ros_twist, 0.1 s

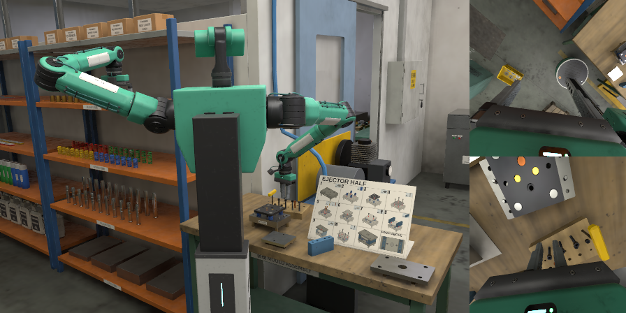R 554 -234 123, -1 0 -100, 68 74 0, 21. L 301 504 642, 0 0 -100, 0 -100 0, 110. Base. Camera -1424 -196 773, 97 11 -22, 10 -99 -4

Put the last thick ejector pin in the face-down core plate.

right_twist: {linear: {x: 0.140, y: -0.108, z: -0.018}, angular: {x: 0.00, y: 0.00, z: 0.00}}
right_gripper: {position: 0.021}
left_twist: {linear: {x: 0.000, y: 0.000, z: 0.000}, angular: {x: 0.00, y: 0.00, z: 0.00}}
left_gripper: {position: 0.110}
cmd_vel: {linear: {x: 0.000, y: 0.000}, angular: {z: 0.00}}
